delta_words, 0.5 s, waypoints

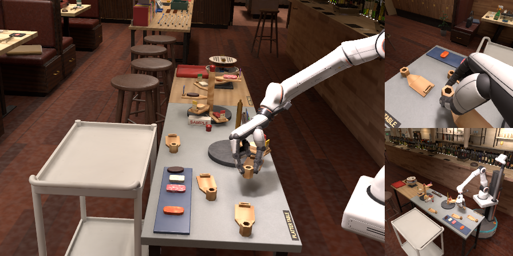R 227 685 1291, 9 88 -47, -98 0 -18, 12, tips 21 43 177, 22 89 178, 9 63 90, -14 60 80, -31 60 72. Base. Camera 789, 2 39 92, 100 -5 0

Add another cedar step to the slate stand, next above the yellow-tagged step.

R up 45 away 52 cw 22 close 12t503528491i505473491m500501499r499501499l501500500 B500500500
